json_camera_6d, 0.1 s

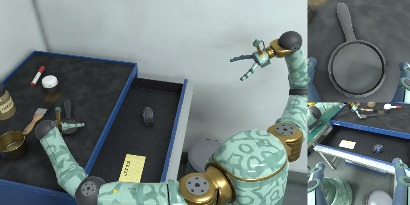R 272 -109 900, -86 44 26, -14 -69 72, 83, tips 0 -50 96, 0 49 97. L -315 78 1016, 5 -5 100, 100 4 -5, 83, tips 0 57 92, 0 -57 92. Camera 1609, 0 -75 -67
{"right": {"position": [0.272, -0.109, 0.900], "rotation": [-0.496, -0.578, -0.648, -0.136, -0.685, 0.715], "gripper": 0.083, "thumb": [0.000, -0.050, 0.096], "index": [0.000, 0.049, 0.097]}, "left": {"position": [-0.315, 0.078, 1.016], "rotation": [0.034, -0.998, -0.049, 0.998, 0.036, -0.050], "gripper": 0.083, "thumb": [0.000, 0.057, 0.092], "index": [0.000, -0.057, 0.092]}}

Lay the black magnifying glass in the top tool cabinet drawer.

{"right": {"position": [0.272, -0.109, 0.900], "rotation": [-0.495, -0.578, -0.649, -0.136, -0.686, 0.715], "gripper": 0.083, "thumb": [0.000, -0.049, 0.096], "index": [0.000, 0.049, 0.097]}, "left": {"position": [-0.315, 0.086, 1.030], "rotation": [0.034, -0.998, -0.049, 0.998, 0.037, -0.050], "gripper": 0.083, "thumb": [0.000, 0.058, 0.091], "index": [0.000, -0.057, 0.092]}}
